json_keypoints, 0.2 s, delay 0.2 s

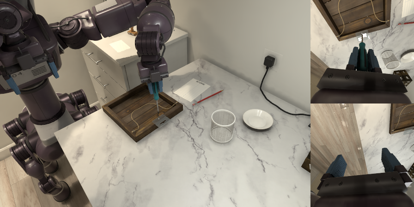R 582 14 360, 0 0 -100, 0 100 0, 94. L 649 349 190, 1 0 -100, 39 92 1, 24. Camera 1215 3 694, -65 39 -66, 58 81 -10
{"right": {"points": [582.5, 13.6, 479.6, 582.4, -43.4, 359.5, 582.5, 70.6, 359.6]}, "left": {"points": [647.8, 348.4, 309.8, 657.0, 369.2, 190.0, 640.2, 328.9, 189.6]}}

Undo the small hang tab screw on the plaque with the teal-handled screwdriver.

{"right": {"points": [582.2, 13.5, 479.8, 582.2, -43.5, 359.8, 582.2, 70.5, 359.8]}, "left": {"points": [647.2, 349.1, 309.2, 657.2, 352.2, 189.2, 638.3, 345.5, 189.2]}}
